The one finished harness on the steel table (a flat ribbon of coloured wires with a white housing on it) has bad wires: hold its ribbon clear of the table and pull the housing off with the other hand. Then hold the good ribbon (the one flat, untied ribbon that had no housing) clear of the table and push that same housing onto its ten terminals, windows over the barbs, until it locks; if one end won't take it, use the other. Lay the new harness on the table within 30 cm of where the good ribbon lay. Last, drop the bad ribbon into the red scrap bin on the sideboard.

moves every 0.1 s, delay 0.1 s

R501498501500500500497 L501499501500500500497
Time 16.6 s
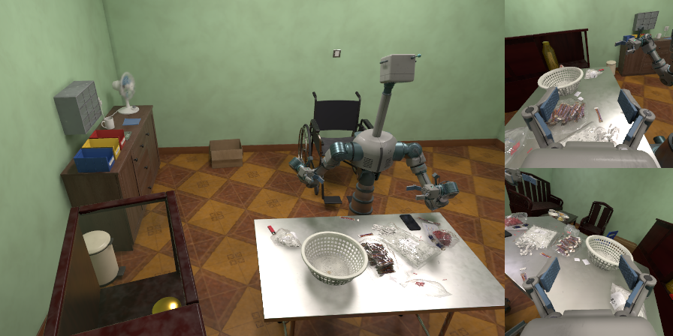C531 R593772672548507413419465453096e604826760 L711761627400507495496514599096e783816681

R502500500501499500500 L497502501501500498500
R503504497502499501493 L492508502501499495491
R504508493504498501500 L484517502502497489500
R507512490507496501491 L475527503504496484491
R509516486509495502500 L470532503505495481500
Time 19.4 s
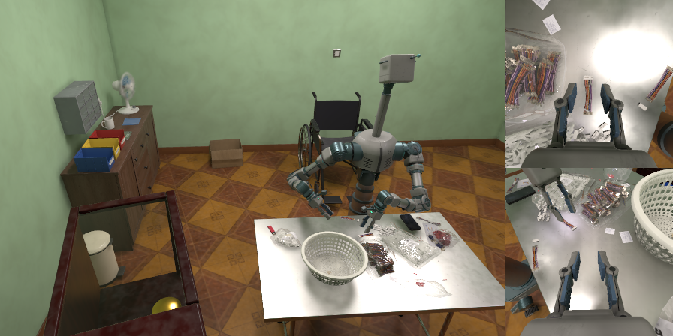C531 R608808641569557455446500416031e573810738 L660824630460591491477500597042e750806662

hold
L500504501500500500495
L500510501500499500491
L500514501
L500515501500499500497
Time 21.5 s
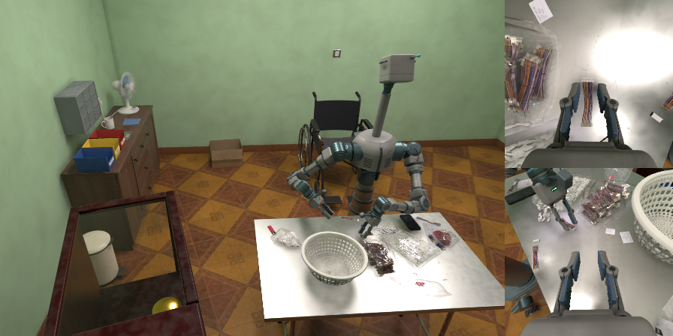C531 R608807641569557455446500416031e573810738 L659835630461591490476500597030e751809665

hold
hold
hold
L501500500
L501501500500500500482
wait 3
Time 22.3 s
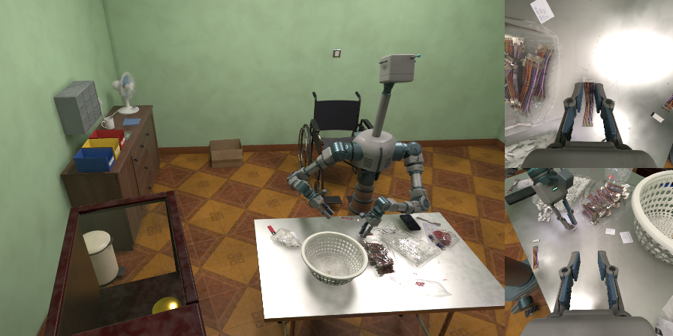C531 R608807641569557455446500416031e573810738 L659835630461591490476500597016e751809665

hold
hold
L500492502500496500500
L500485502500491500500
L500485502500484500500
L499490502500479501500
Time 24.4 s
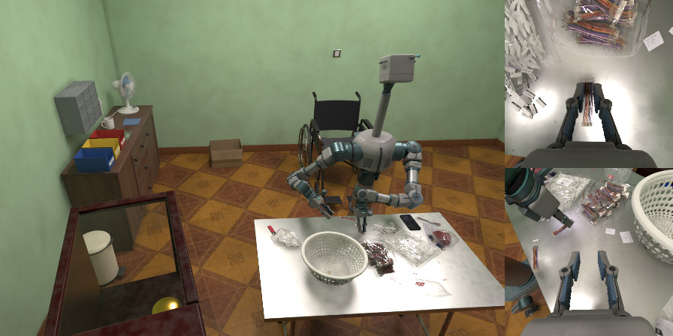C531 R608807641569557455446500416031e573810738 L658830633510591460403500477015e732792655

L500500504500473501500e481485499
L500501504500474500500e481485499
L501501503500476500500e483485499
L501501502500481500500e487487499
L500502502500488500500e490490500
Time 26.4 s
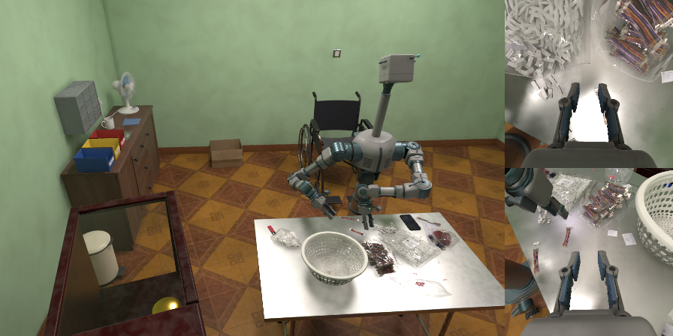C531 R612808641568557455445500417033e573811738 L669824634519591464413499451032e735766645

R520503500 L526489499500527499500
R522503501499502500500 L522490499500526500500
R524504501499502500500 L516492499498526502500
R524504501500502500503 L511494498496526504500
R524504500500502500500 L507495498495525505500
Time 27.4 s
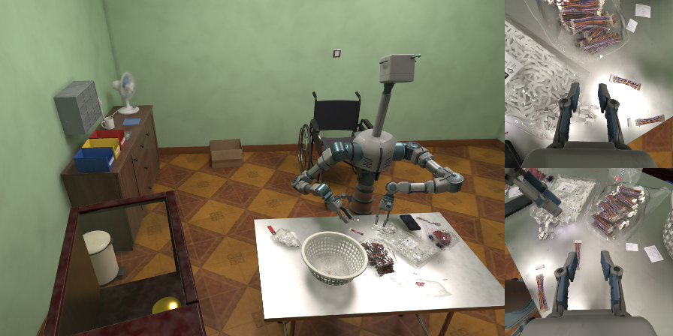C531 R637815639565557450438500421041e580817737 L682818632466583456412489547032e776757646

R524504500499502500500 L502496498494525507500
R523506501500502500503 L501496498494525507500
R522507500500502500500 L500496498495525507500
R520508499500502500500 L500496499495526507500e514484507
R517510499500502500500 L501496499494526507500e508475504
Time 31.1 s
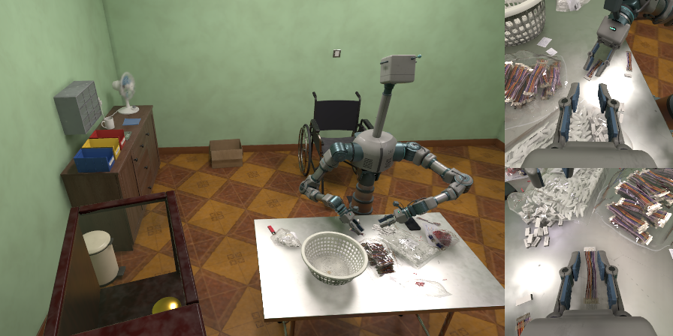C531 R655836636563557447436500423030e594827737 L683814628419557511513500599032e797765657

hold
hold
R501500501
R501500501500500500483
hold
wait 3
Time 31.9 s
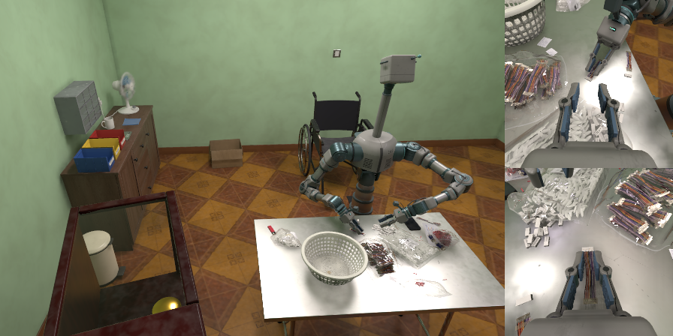C531 R655836636563557447436500423015e594827737 L683814628419557511513500599032e797765657

hold
R501492501500500500497 L497502501
R500484500500499500500 L493506502
R498479498500495501500 L487510503
R497479498500489501500 L483514504
R496483497500481501500 L480516504
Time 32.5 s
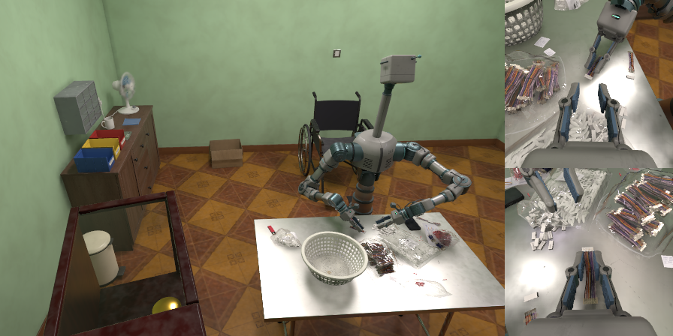C531 R655829636565558451440500420015e592826734 L678818629419557511513500599032e794767655

R495487496501475501500 L479515503
R495489495501474501500e485485459 L479511503
R495489496500476501500e493488463 L481507504
R496492498500483500500 L487503503
R498494499500489500500 L492501502
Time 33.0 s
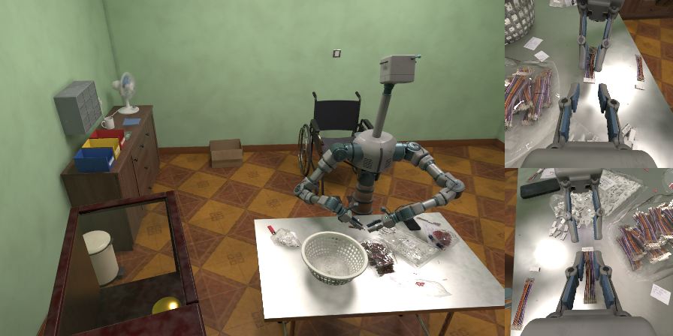C531 R652823633579559482478499402015e582818715 L667825631419557511513500599032e784771651

R500497500500494500500 L496500502
hold
R501498501
R501498501500500501500 L500498502
hold
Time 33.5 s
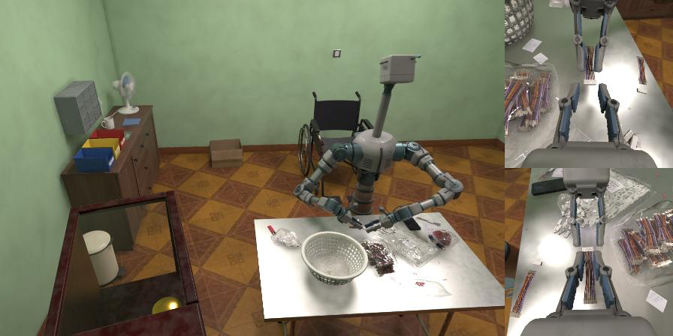C531 R651822633580559488486500401015e581817710 L665825631419557511513500599032e782771650

hold
hold
hold
L497499502500499500497
L493499503
L492499504500499500500
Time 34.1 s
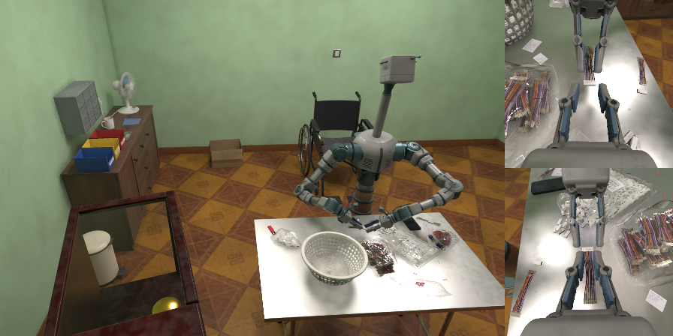C531 R651822633579560488486500401015e581816710 L664825631419557511513500599032e781771650

L493499503500498500500
L496499503
hold
R501498501
hold
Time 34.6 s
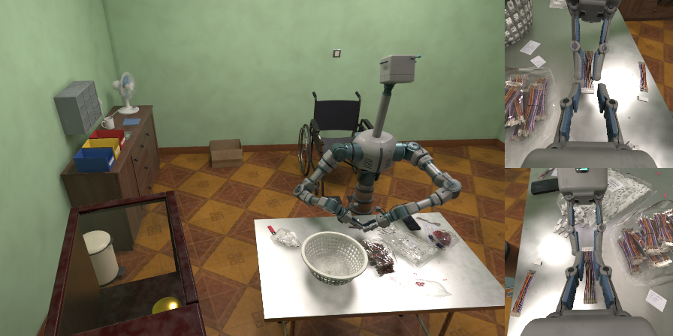C531 R651822633579560488486500401015e581816710 L661826632419557509511499599029e778769649

hold
L501498500
R501498501500500500492 L501499499500500501471
R501498501500500500492 L501499500
R501499501500500500492
hold
L500498501
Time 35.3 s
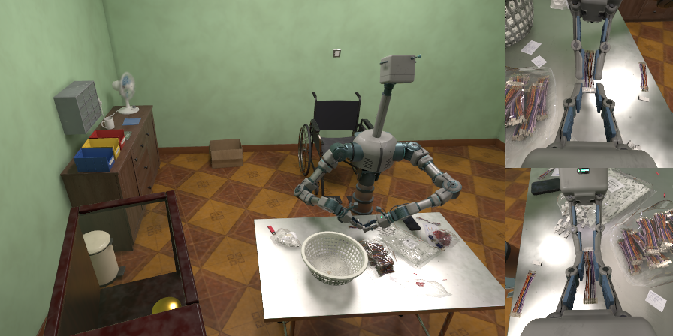C531 R651822633580559488486500401015e581816710 L661826632418557509511499599022e779770649

hold
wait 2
L502498501
L505498501
L508498500
L510498500
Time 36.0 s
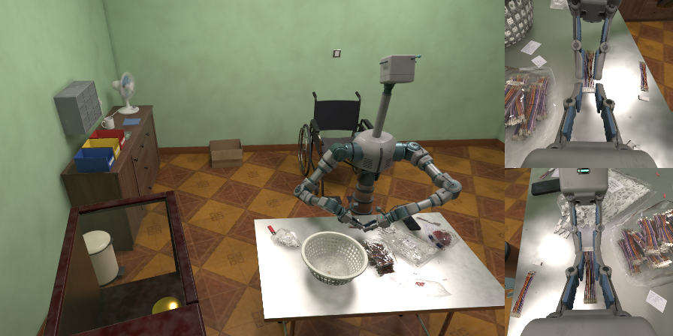C531 R652822633580559488486500401015e582817710 L662826632418557509511499599021e779770649

L513498499
L515498499
L514497500
L511499501
L510499500
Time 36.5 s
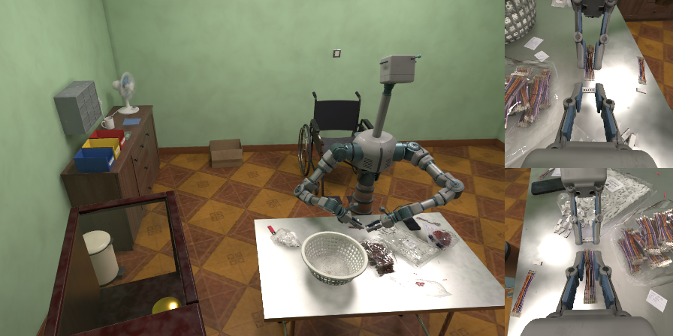C531 R651823633580560488486500401015e581816710 L667826631418557509511499599021e784771651

L509499500
L506499500
hold
R500498501
hold
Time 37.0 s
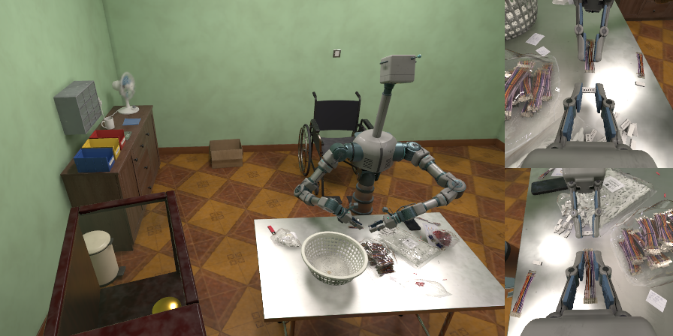C531 R651822633579560488486500401015e581816710 L671826630418557509511499599021e787772653

R500499502500500500507 L501498502
R498501506 L502496502499500499500
R495504511499500499500 L504494501
R491509519 L506492501500501498500
R487514526500499499500 L507490503500501497500
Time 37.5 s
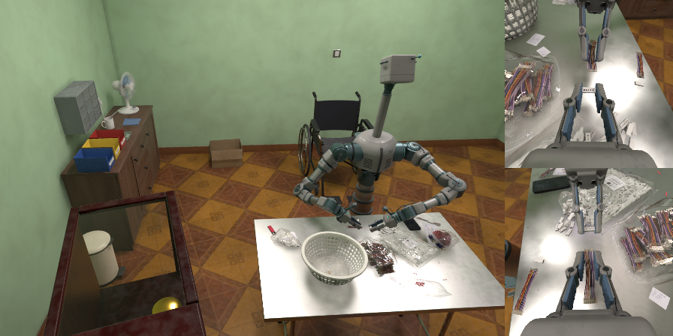C531 R650824635580559488485500401015e580816713 L671825631419557509511500599021e787770652

R486514526 L509487503499501496500
R487514524500500499500 L510486502499501496500e504483499
R492512517500500499500 L509487501500501497500e503486499
R496510510 L508490502500501498500
R499510505 L506492501500501498500
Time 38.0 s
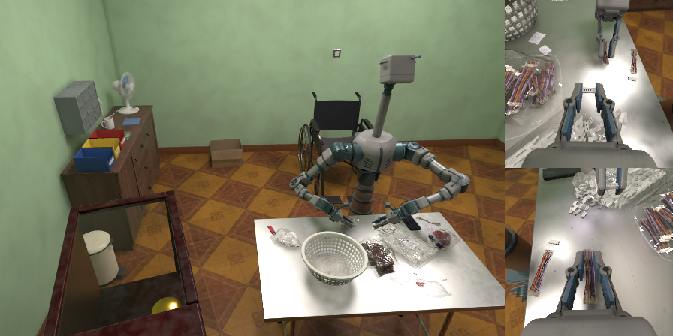C531 R644831647581557488486499401015e577815729 L675819631422562509512500599021e790762652

R500509502500500500515 L504494501
hold
R501500501
hold
hold
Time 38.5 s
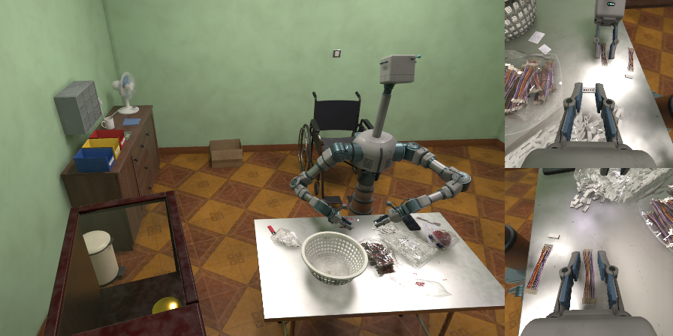C531 R643835648581557488486500401030e577816731 L677817631424564510513500599021e791760652

hold
R501493501
R501486502e500499497 L501498501
R502480509500502501500
R505478518500504500500
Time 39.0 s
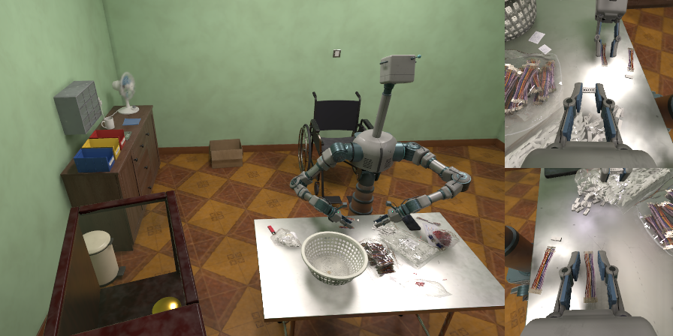C531 R643832649581557488486500401030e577815731 L677817631424564510513500599021e791760652

R508486530500506500500
R510496538500508500500
R510502538500509500500
R508505532500507500500e514499543
R505508520500504500500e512501527
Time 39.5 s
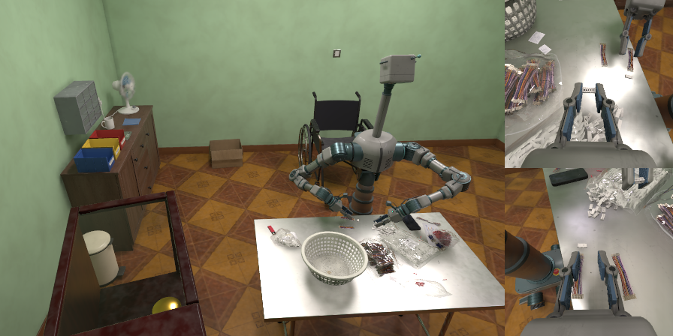C531 R647829666579558477472500404030e578812750 L677817631424564510513500599021e791760652

R503509508
R502506502
hold
hold
hold
R501500501
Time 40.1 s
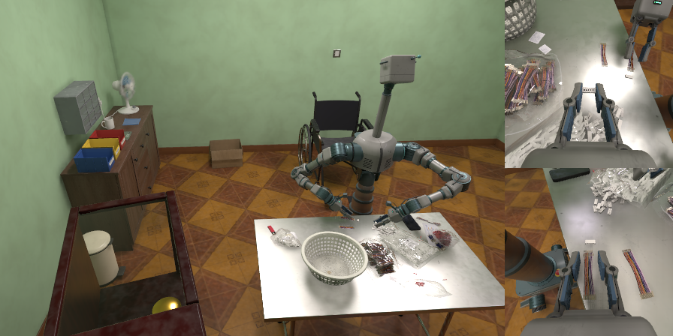C531 R648832669578557475470500405030e581812758 L677817631424564510513500599021e791760652

R502502501
R503503501
R503503500
R502504500
R501504501
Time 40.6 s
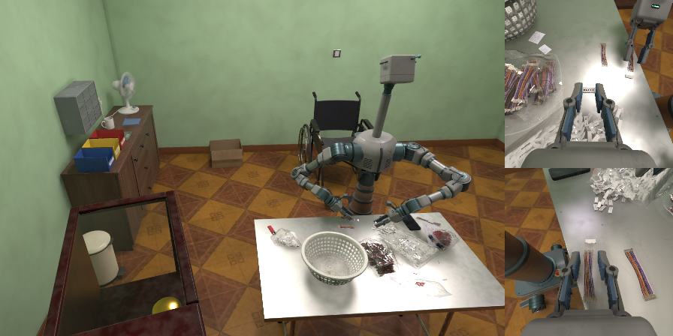C531 R649834669578558476470500405030e582813758 L677817631424564510513500599021e791760652

R501503501
R501502501
R501502501
R501503501
R501499501
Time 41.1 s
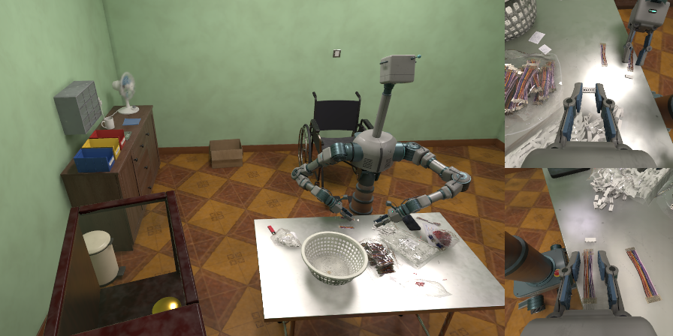C531 R649836669578557475470500405030e583813758 L677817631424564510513500599021e791760652

hold
hold
hold
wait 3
R500500501500500500490
R500501501500500500490
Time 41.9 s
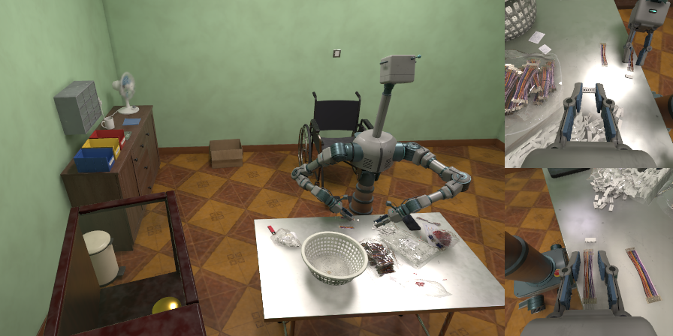C531 R649836669578557476470500405030e583813758 L677817631424564510513500599021e791760652

R500501501500500500490
R501501501500500500490
hold
hold
hold
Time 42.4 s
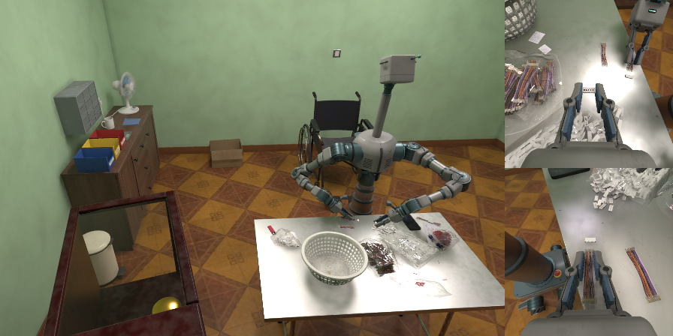C531 R649836669579557475470500405015e583813759 L677817631424564510513500599021e791760652

hold
R501491501 L500501501500498503500
R501483498500499501500 L500504502501496506500
R503479484500497499500 L499508503502495511500
R505480470500496497500 L497511503502493514500
R506484458499495497500 L495512502502492514500
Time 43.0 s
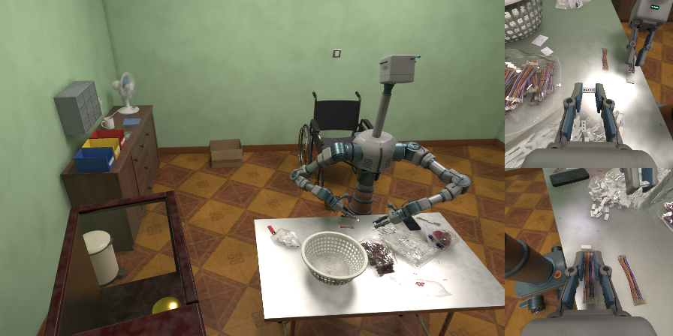C531 R650829664580556478473500404015e580814753 L676820632416554507507499600021e793766654

R507487451498494496500 L492509503502493512500
R506489450499493496500e509511438 L488507504501496507500
R506491455499494497490 L484506504
R505492466499496497500 L484504504
R503494478499498498500 L487502503
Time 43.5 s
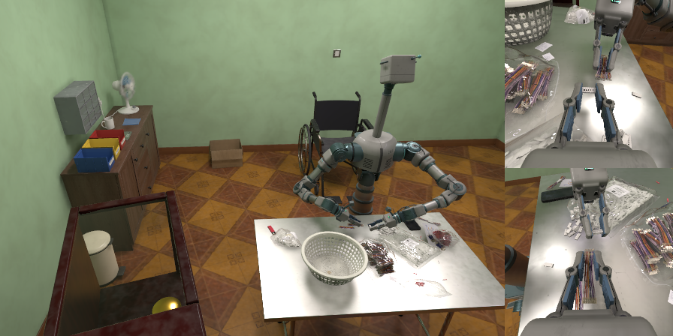C531 R652824639585551487484501401015e581819721 L670825633409542501500496600021e792779658

R502496490 L493499503
R501498498499500500500
R501499501
hold
hold
hold
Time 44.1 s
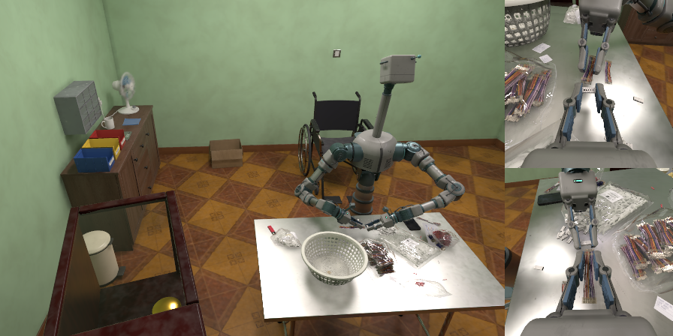C531 R653823634586549487485500401014e583819715 L667826634409542501500497600021e789779656

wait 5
L499499500
L498500498499502501500
L498500498499503500500
L498500498500502500500
L498499500500501500500
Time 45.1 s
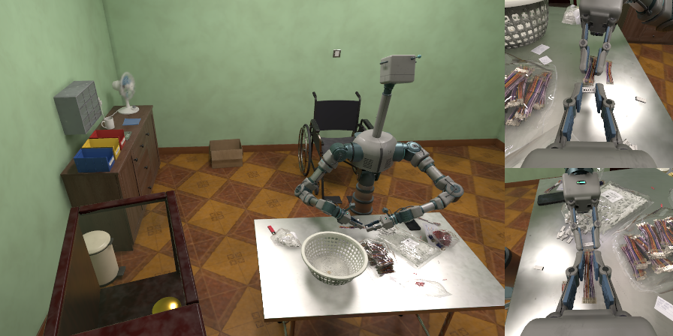C531 R653823634586549487485500401014e583819715 L666826632409542503502497600021e788781656

L498499501
L499499501
L499499501
hold
hold
L500498501
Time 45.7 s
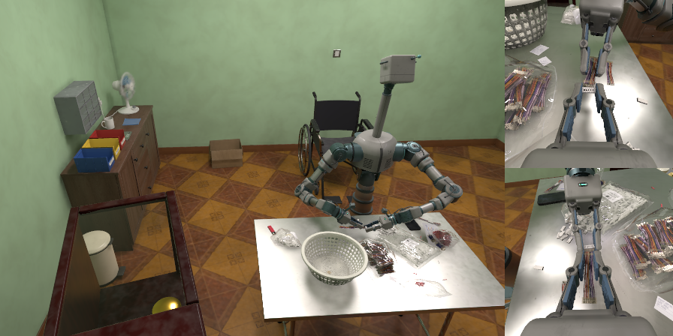C531 R653823634586549487485500401014e583819715 L665827632409542504503497600021e787782656

L500497501
hold
L500497501500500499500
L499497501499500493500
L499496501498500487500
L499497501497501483500
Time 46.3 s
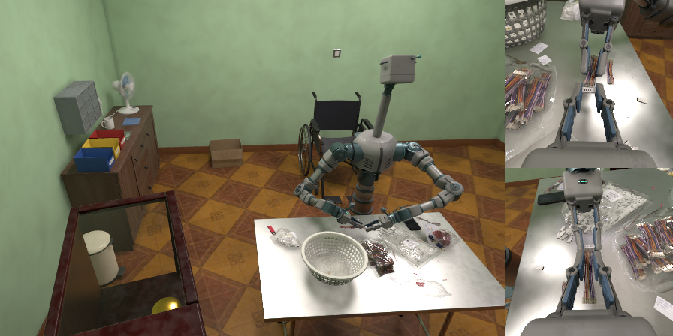C531 R653823634586549487485500401014e583819715 L665826632413548503503498600021e786777653

L500498501497501483500
L499499500498503489500
L499499500500507496500
L500500500501509500500
L500499500501508501500
